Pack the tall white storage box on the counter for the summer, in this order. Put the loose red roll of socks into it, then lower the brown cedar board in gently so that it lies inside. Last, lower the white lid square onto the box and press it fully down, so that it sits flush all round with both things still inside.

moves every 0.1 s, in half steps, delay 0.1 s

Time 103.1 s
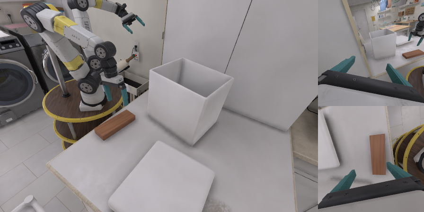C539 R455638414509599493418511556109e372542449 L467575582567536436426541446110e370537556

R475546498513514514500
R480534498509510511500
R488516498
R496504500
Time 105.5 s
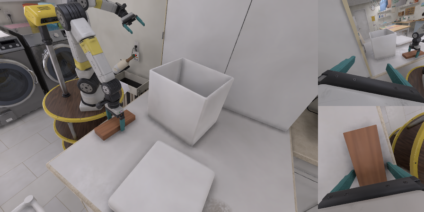C539 R451676415500600500423500564102e408538444 L468575582567536436426541446110e370537556

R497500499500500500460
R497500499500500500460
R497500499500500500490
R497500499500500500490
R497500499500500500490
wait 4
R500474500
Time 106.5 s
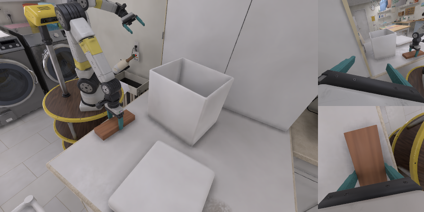C539 R451676415500600500423500564085e407538444 L467575582567536436426541446110e370537556

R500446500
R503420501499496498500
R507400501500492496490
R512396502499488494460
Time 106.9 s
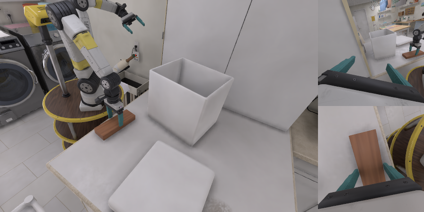C539 R452659415501600499421502561086e389538446 L467575582567536436426541446110e370537556

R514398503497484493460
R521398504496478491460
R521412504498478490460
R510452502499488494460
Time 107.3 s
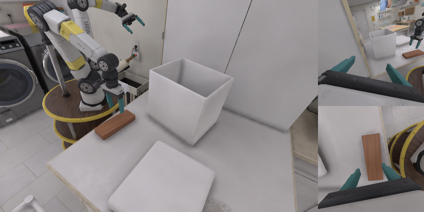C539 R457638415508600497413509549043e373541447 L467575582567536436426541446110e370537556

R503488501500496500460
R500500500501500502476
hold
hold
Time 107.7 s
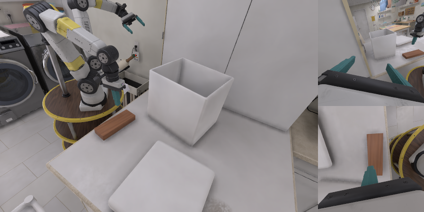C539 R457637416508600497413509548000e373542447 L468575582567536436426541446110e370537556

R493516499501504502540
R488534498502508504540
R488540498502510504540
R488540498502510504540
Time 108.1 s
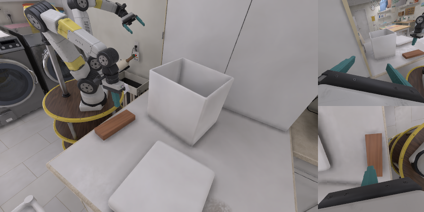C539 R456642415506600498415506552000e376541447 L468575582567536436426541446110e370537556

R487542499502510504540
R486542497502510504540
R486542497502510504540
R488540498502512504540
